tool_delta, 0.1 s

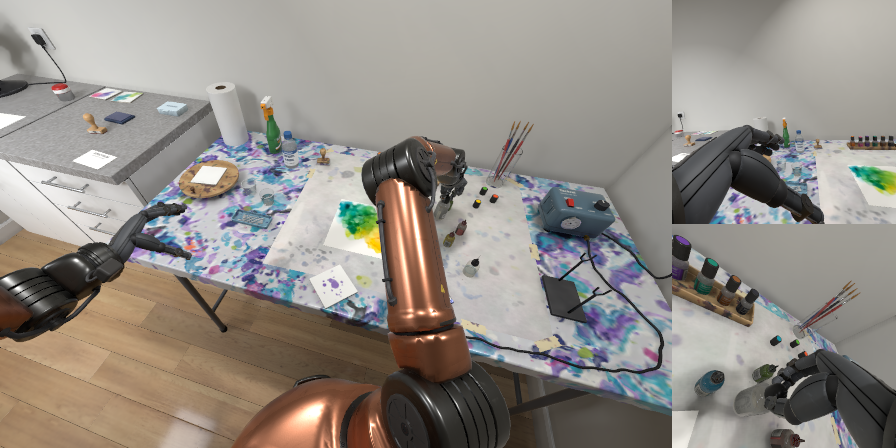R 349 588 635, -1 100 0, 81 1 59, 14, tips 13 26 104, 20 51 105, 5 54 105, -8 36 47. L -289 394 332, 66 60 45, 29 35 -89, 81, tips 13 10 103, 18 -89 104, 3 -89 105, -11 -90 102. Camera 678, 0 75 66, 100 0 0

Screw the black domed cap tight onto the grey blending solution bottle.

R499500505500499540486t502523491i499492497m500488495r500500500 L500500501
